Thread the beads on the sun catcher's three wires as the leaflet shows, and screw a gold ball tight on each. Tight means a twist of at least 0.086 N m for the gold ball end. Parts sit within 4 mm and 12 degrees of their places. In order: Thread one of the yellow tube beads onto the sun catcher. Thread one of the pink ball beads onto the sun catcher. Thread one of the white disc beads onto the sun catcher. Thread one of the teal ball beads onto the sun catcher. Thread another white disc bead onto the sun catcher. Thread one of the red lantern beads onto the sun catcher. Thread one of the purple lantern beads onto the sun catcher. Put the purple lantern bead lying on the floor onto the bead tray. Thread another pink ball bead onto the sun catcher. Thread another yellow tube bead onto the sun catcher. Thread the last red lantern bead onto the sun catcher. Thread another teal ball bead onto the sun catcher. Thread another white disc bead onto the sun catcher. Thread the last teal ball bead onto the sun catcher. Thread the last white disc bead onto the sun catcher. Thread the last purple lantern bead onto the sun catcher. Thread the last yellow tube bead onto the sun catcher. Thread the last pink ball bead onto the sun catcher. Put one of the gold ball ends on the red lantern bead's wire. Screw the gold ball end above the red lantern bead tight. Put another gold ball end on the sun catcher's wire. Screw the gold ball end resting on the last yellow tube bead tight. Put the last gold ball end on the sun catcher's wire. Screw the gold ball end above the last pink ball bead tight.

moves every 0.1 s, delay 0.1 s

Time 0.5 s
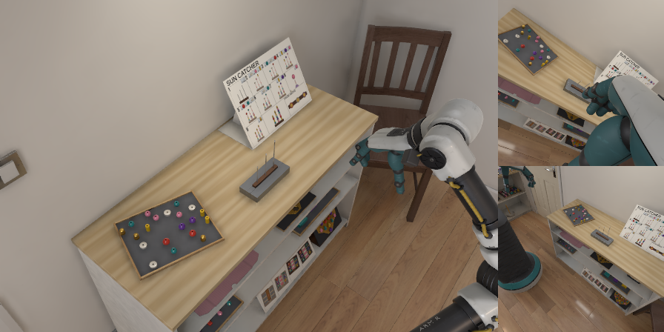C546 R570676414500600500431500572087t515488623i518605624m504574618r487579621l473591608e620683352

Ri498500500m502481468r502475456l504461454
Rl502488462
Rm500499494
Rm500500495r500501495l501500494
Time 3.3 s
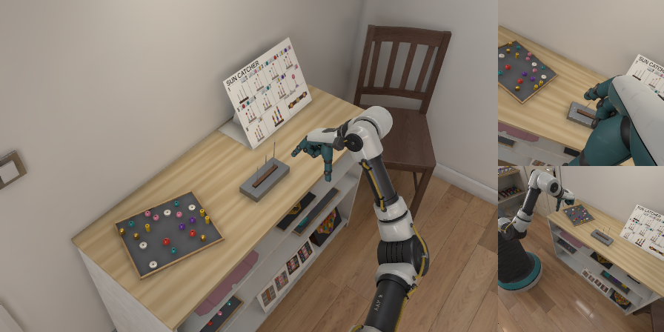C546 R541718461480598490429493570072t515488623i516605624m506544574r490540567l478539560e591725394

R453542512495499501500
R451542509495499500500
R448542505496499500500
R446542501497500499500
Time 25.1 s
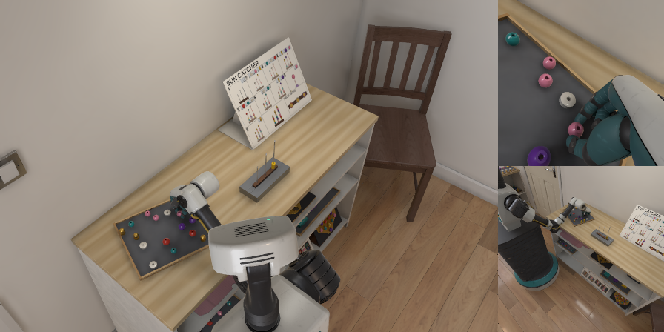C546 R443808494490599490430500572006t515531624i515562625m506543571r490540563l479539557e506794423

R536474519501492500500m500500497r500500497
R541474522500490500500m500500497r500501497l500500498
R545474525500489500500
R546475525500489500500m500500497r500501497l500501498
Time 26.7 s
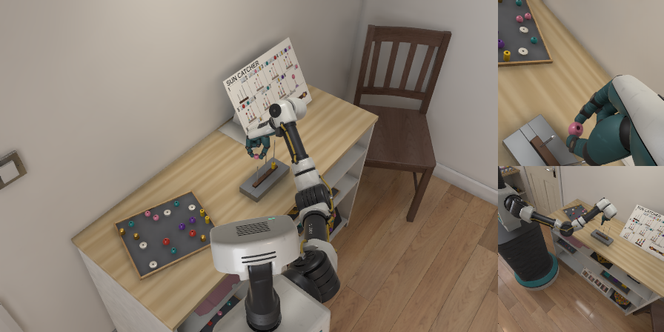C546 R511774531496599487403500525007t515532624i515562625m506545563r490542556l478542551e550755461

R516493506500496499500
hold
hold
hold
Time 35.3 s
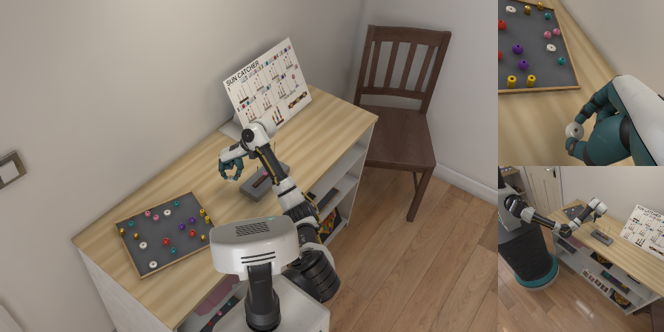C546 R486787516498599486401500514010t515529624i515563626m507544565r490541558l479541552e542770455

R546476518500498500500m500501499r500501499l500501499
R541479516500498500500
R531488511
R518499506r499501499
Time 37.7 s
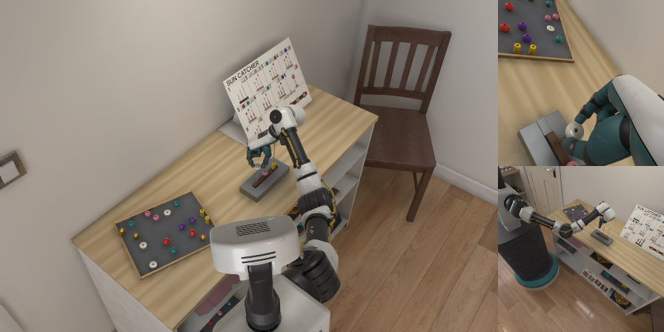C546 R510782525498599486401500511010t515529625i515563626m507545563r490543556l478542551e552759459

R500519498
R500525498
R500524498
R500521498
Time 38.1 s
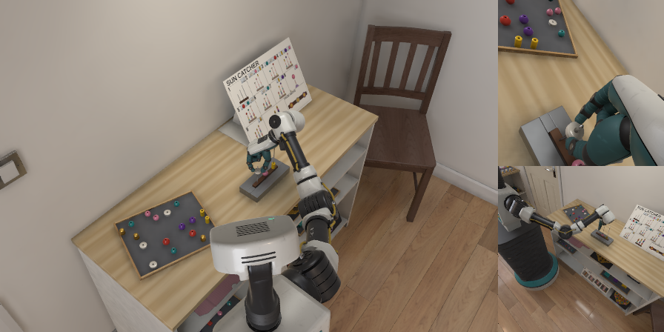C546 R510789525498599486401500511010t515529625i515563626m507545563r490543556l478542551e553762457

R501514498t500505499i501495499
R501507498t500501500i500499500
R500501498t500498500i500502500
Rt500496500i499504500
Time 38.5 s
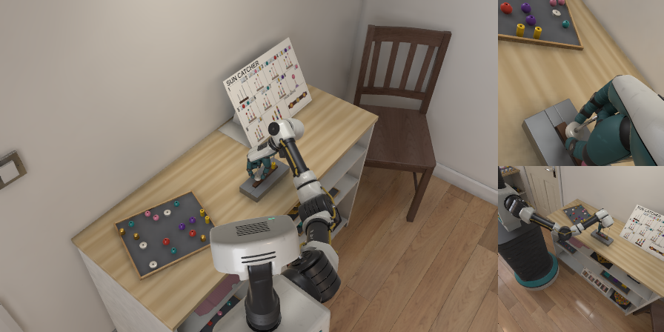C546 R510796525498599486401500511011t515528625i515563626m507545563r490543556l478542551e553764456

Rt500494500i500507500m500500502r500499502l500499501
Rt500496500i500506500m500500504r500498506l501497503
Rt500498500i500503500m500499504r500499505l500499504
R501496498m499498508r500499503l501499503
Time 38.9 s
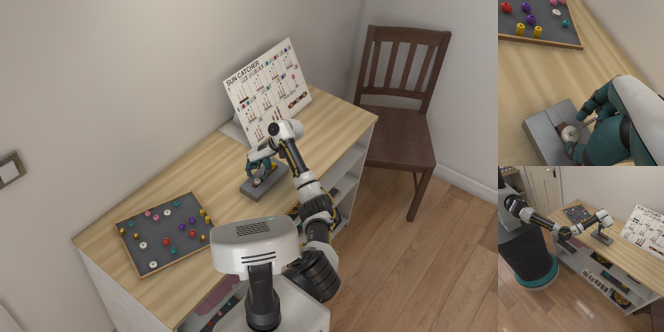C546 R510797525498599486401500511019t515523625i515570626m507545565r490541558l478541552e553764456

R501487498t500501500m499499507r500500502l501500505
R500476498t500502500i500498500m500500502r500500502
R500462498m500500502r500500502l500499504
R498454498m500500502r500500502l500500502
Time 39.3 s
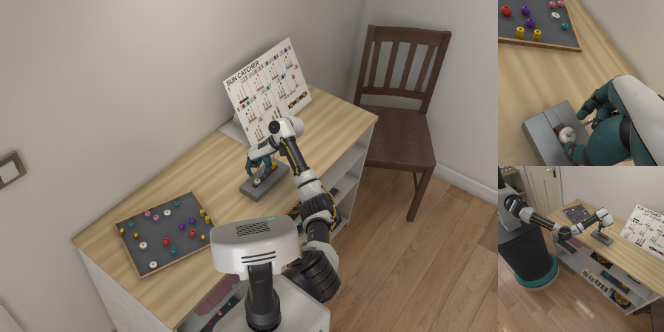C546 R511793525498599486401500511018t515524625i515570626m506543572r490541562l479539557e554763457

R488459495m500500502r500500502
R474474491500499500500m500501502r500500502
R460494486r500500502
R452507484
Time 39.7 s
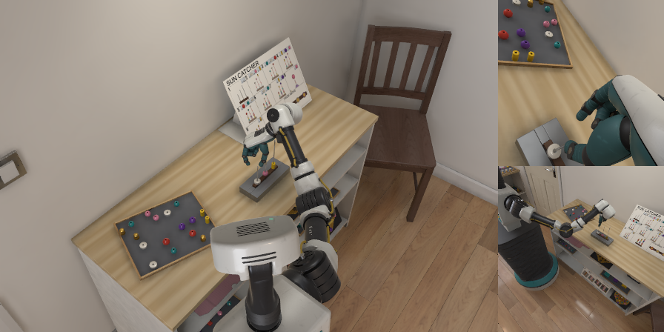C546 R507779525498599487401500511016t515525625i515569626m506543573r490541564l478539559e549759459

R449515483
R449516483
R448518483
R448518483
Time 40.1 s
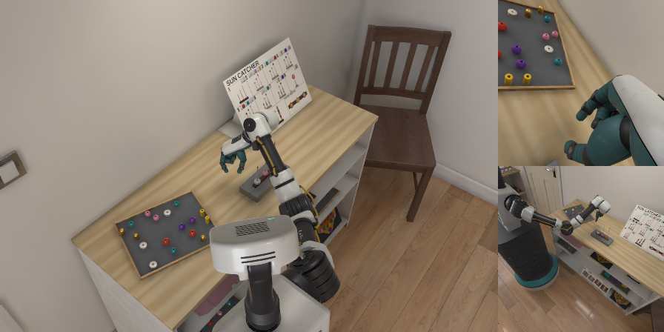C546 R486783519499599486401500510017t515525625i515569626m506544574r490541566l479539559e537766457

R448518483
R449518483
R450519483
R451519484
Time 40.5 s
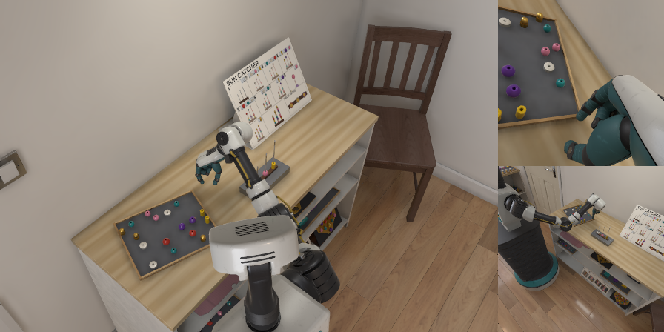C546 R465791513498599486401500510017t515525625i515569626m506544574r490541566l479539559e521771452

R453517485
R458514486
R466512488
R474509491
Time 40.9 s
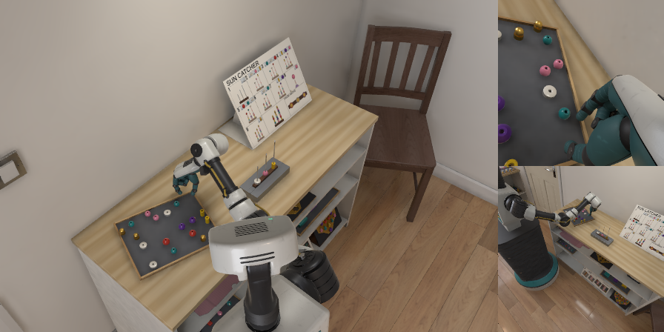C546 R448798508499599486401500510017t515525625i515569626m506544574r490541566l479539559e506772447

R485504494
hold
hold
hold
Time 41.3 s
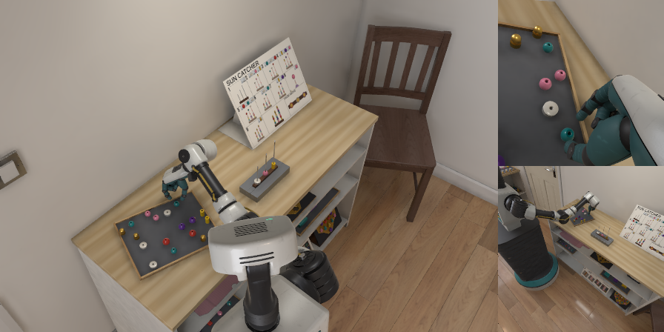C546 R439802506499599486400500510017t515525625i515569626m506544574r490541566l479539559e501771444

hold
R500505499
R499512499
R499517498
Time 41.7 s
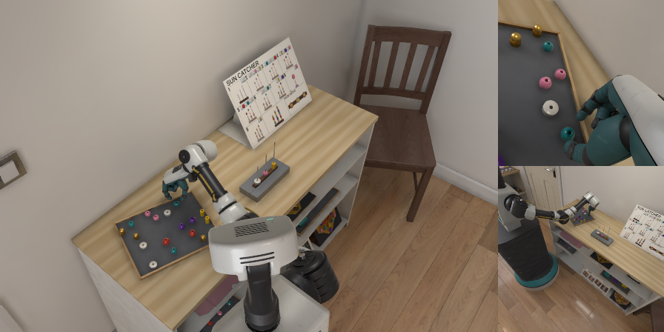C546 R439803506498599487401500510017t515525625i515569626m506544574r490541566l479539559e501771444

R500515498t500506500i500493500
R501510499
R500503499t500506500i500492500
R500499499t500505500i501492500
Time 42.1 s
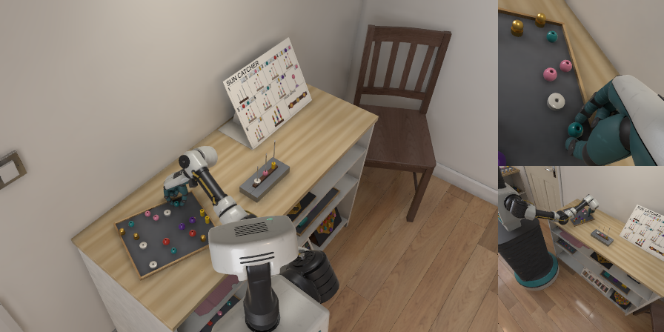C546 R439809506498599486401500510009t515529625i515563626m506544574r490541566l479539559e502772444

Rt500502499i500496499
Rt500507498i501493497m500500499r500500499l500500499
Rt501510497i502490496m500500497r500500497l501500497
Ri501491497
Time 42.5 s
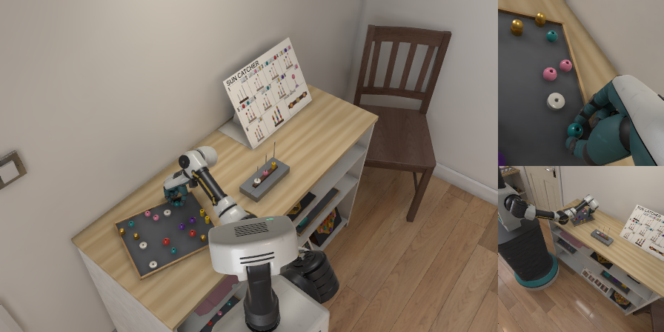C546 R438810506498599486401500510008t515530625i515561626m506544574r490541565l478539559e501772444

R503494499t501511497m500500497r500500497
R508487500t501510497m500500497r500500497l501500498
R518480504m500500497l500500498
R530475507
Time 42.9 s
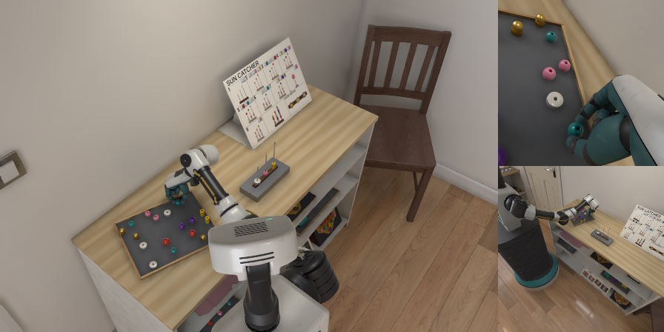C546 R440807506498599487401500510007t515531624i515561626m507544570r490540562l479539556e502772444

R540473510t501509498i502490497m500500497r500501497l500500498
R547473512
R550473513m500500497r500501497l500501498
R551475514
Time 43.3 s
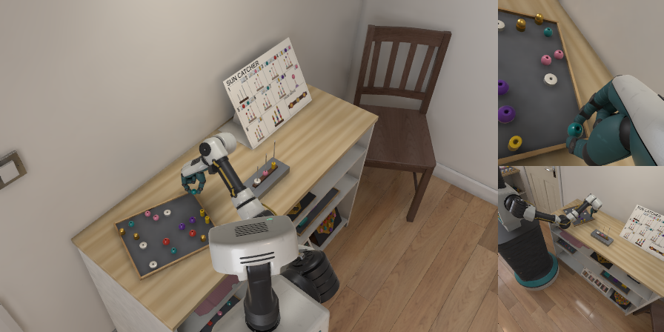C546 R457797511498599487401500510007t515531624i516561626m507544567r490541559l479540554e513773448

R551476514m500500497r500501498l500501498
R551476514
R552476513
R552477513m500501498r500501499l500501499
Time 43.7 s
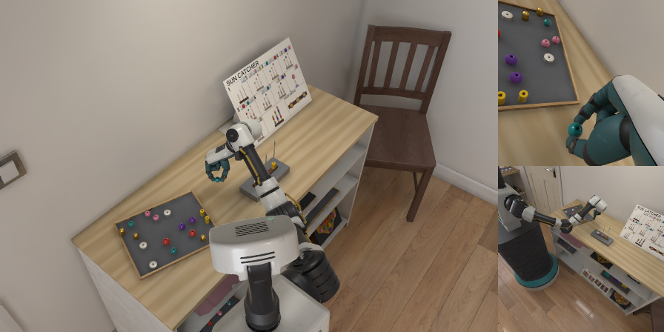C546 R477788517498599487401500510007t515531624i516561626m507544564r490542557l478541551e529770454

R553477514
R552478514
R548480512
R543483511
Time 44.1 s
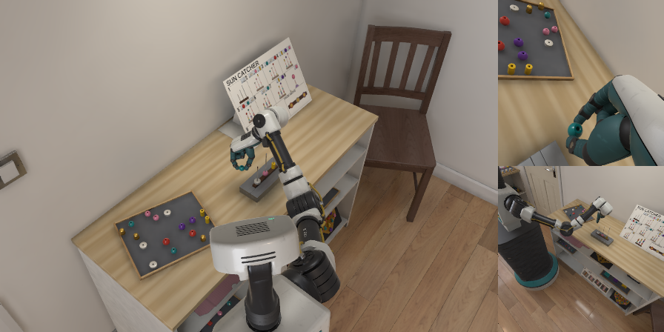C546 R499780522498599487401500510008t515531624i516561626m507545562r490543556l478542551e544763458

R532490508500501499500
R520500504
R508506500
R503504499
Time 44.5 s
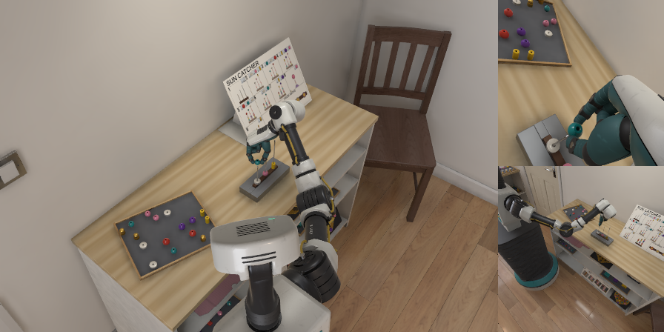C546 R510778525499599486401500511008t515531624i516561626m507545562r490543556l478542551e551758460

hold
R500498498500500500500
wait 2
R499500498
R499503498
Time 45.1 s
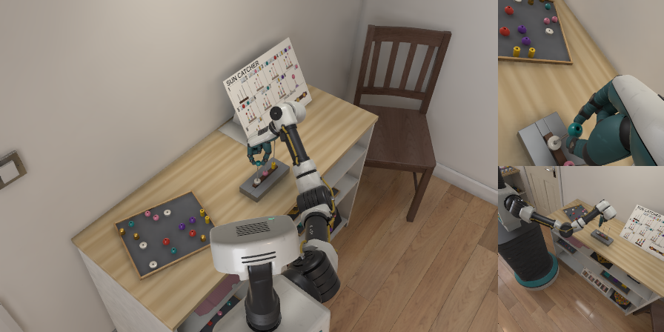C546 R511779526499599486401500511008t515531624i516561626m507545562r490543556l478542551e552758459

R499504498
R500504498t502510497i501491497
R500503498
R500503498
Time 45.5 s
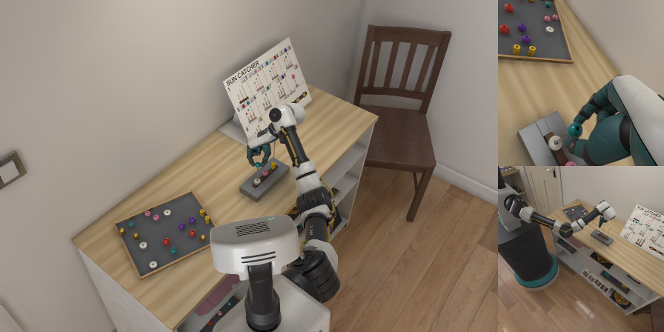C546 R510781526499599486401500511007t516531624i516561626m507545562r490543556l478542551e552759459

hold
hold
hold
R500506498
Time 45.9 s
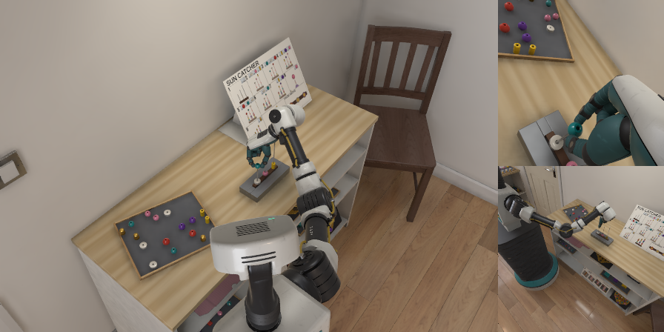C546 R510782526499599486401500511007t516531624i516561626m507545562r490543556l478542551e552759459

R500514498
R501522498
R501525498
R501523498
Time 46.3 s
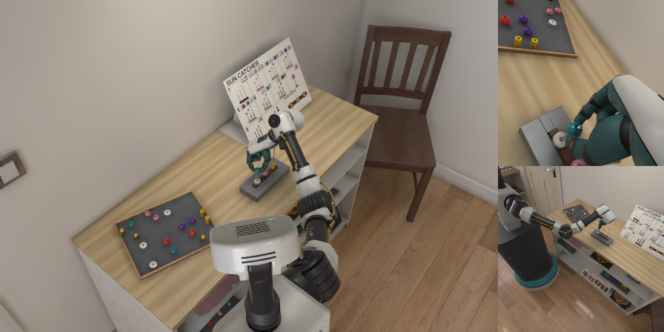C546 R510789526499599486401500511007t516531624i516561626m507545562r490543556l478542551e552761458

R501518498t500507498i501493498
R501509498t500502500i500497500
R500504498t500499500i500501500
Rt500497500i500503500
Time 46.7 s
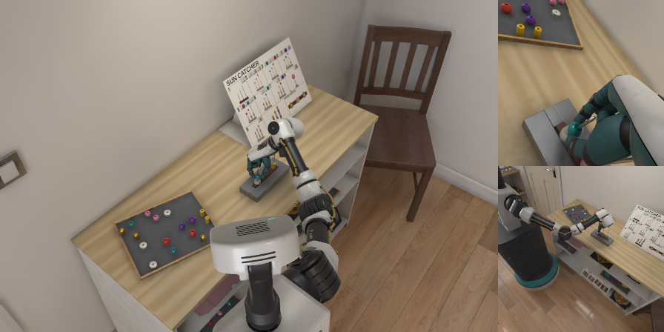C546 R511796526499599486401500511008t516530624i515562626m507545562r490543556l478542551e553764456

Rt500495500i500505500
Rt500495500i500506499m500499505r500500503l500498504
Rt499498500m500499504r500499504l500499503
Ri499502500m500499508r500498507l501498506
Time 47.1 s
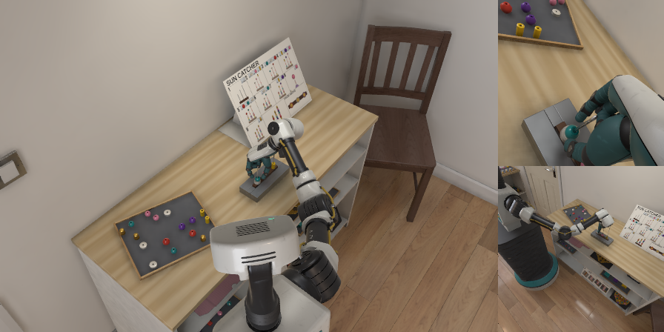C546 R510796526499599486401500511015t516526624i516567625m507544565r490543557l478541553e553764456

R500493498m500499507r500499504
R500483498m499500506r499501504l500500503
R500470498t500497500i500502500m499499503r500500502l500500502
R501458498m500500502r500500502
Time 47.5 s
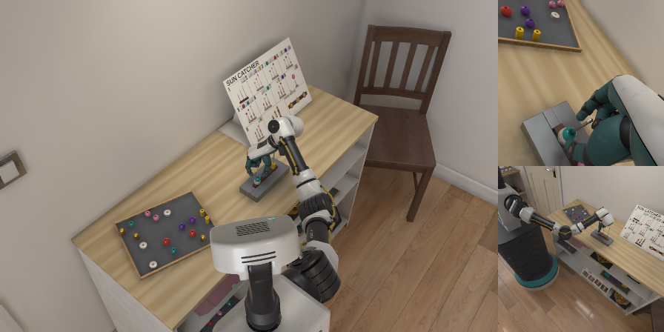C546 R510792526499599486401500511015t515526624i515569626m506543572r490542563l478540557e553763457

R494457495
R482467491r500499501l501500501
R467485485500501500500r500499501
R457500482
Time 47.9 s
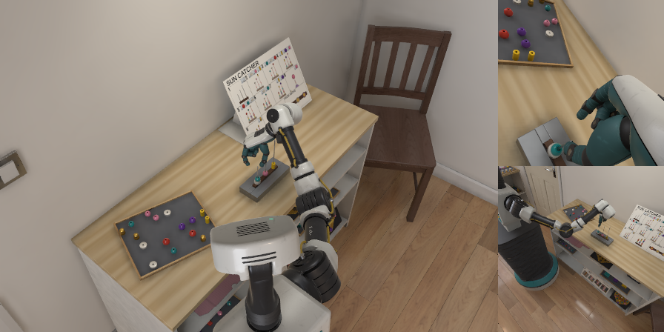C546 R506778524499599487401500511019t515523624i515571626m507543574r490541565l479539559e551759459

R452511479500501500500r500500501l500500501
R450514479500502500500
R451514479
R451515479500502501500
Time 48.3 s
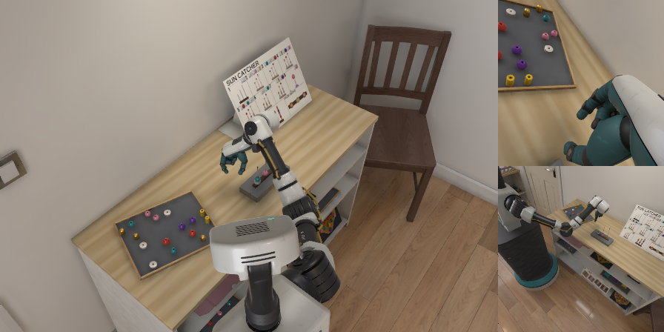C546 R487783517499599487401501514019t515523624i515571626m507543574r490541566l479539560e541767457

R451516479
R451515479500501500500
R451515479500501500500
R451515479500502500500
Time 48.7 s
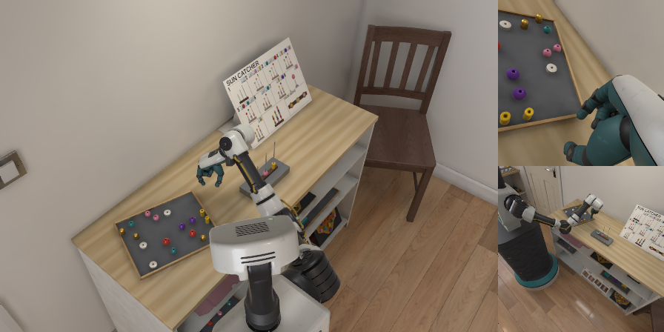C546 R467790509498599486401500515019t515523624i515571626m507543574r490541566l479539560e527774451

R452516479
R452515480501502500500
R454515481
R458514482
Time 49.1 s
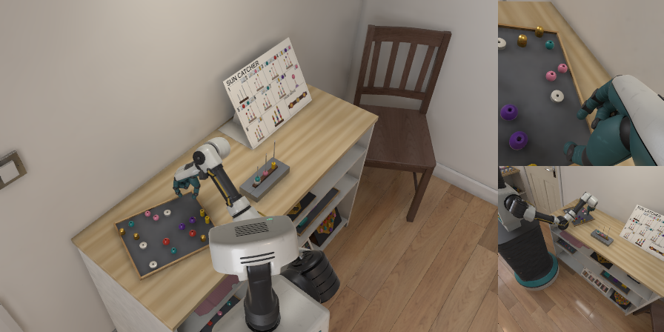C546 R447797502498599486402500518019t515523624i515571626m507543574r490541566l479539560e511778444

R464512484500501501500
R470509486
R481505491501501500500
R491501495
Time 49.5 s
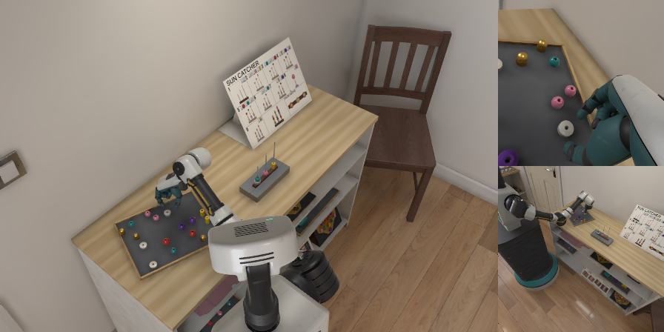C546 R433802497497599486402500519019t515523624i515571626m507543574r490541566l479539560e500778438

hold
hold
R500505499
R499512499
R499517499
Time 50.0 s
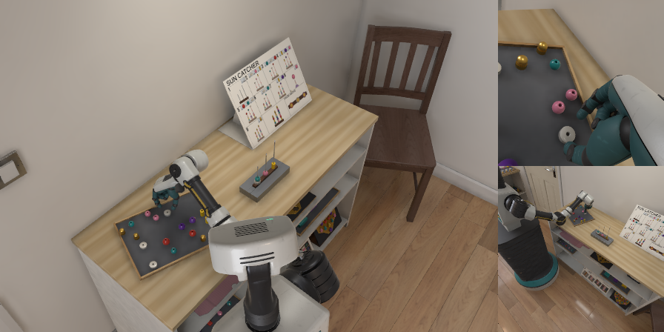C546 R432802496497599487402500519019t515523624i515571626m507543574r490541566l479539560e498778437

R500516499t500505500i500493500
R500510499
R500504498i500493500
R500499499t500504500i501493500
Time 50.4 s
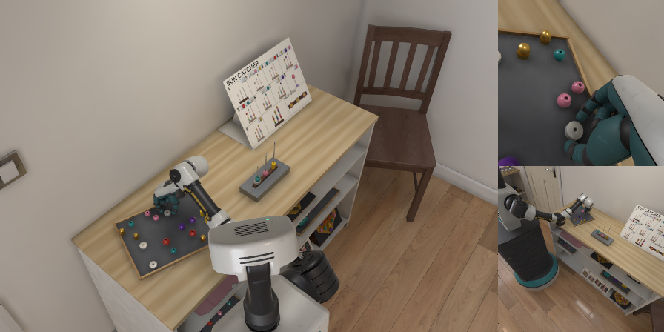C546 R431810496497599486402500519014t515526624i515566626m507543574r490541566l479539560e499779436

Rt500504500i501493500
Rt500501500i501496499
Rt500505498i501492497m500500499r500500499l500500499
Rt500509497i501490496m500500497r500500497l501500497
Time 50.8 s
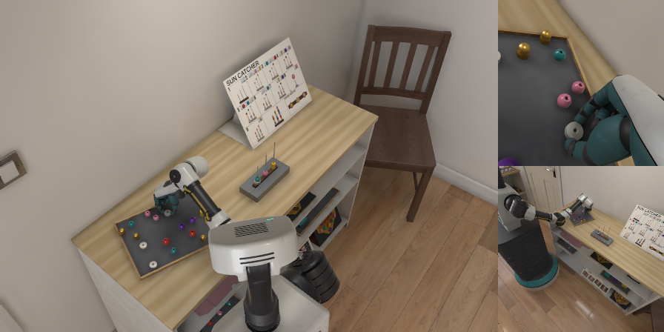C546 R431810496497599487402500519011t515528625i515563627m507543574r490541566l479539560e499779436

R503496500i501491497
R508489502m500500497r500500497
R516482506t501509498m500500497r500500497l501500497
R526478510m500500497
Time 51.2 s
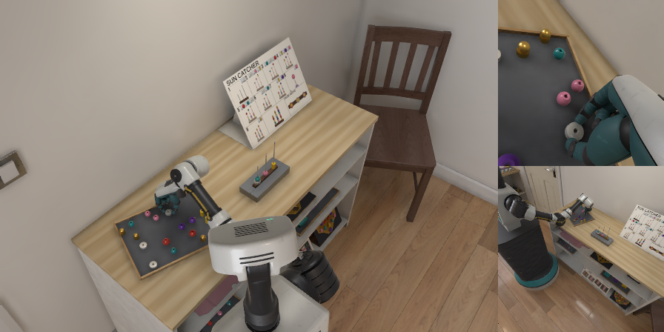C546 R433809497497599487402500519010t515528624i515562625m507543571r490540563l479539557e499779436

R536476515m500500497r500500497
R542475518t501510498m500500497r500500497l500500498
R546475520
R547476521m500500497r500501497l500500498
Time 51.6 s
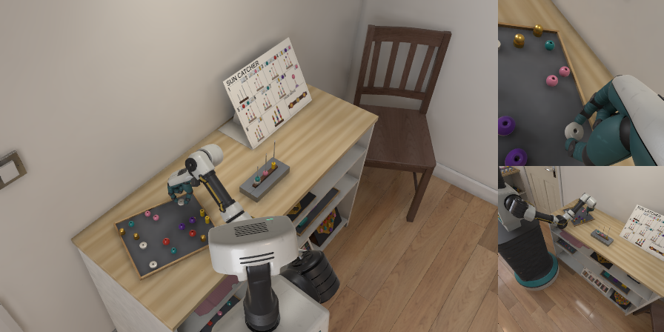C546 R445800503497599487402500519010t515528624i515562625m507544567r490540560l479539554e509779442

R547477520
R547477520
R547478520t501509498m500501498r499501499l500501499
R547478521
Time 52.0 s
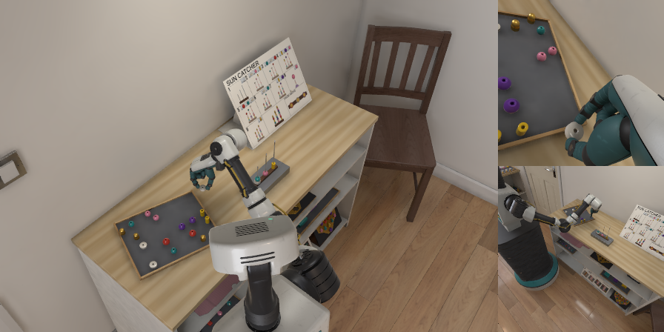C546 R465791511497599487402500519010t515528624i515562625m507544565r491541557l479539552e523775450

R547479520
R548479520499501500500r500501499l500501499
R548479521
R547479521
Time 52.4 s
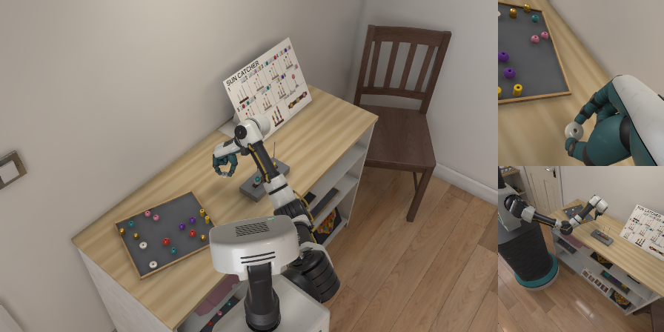C546 R481785518497599487402500519010t515528624i515562625m507545563r490542557l479540552e537768456

R547480520
R547480520
R544482518
R538485516
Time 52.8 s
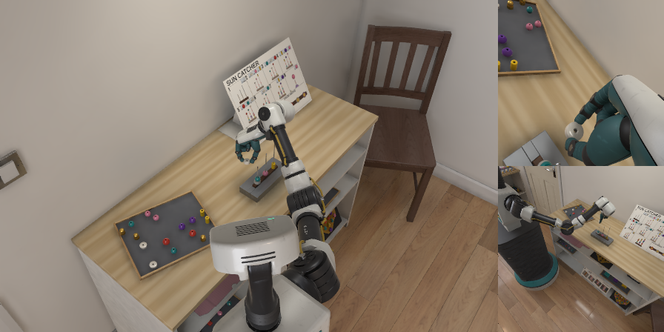C546 R503776528497599486402500520010t515528624i515562625m507545563r490542556l478541551e545757460

R530490511
R523494508
R515497504
R507498501
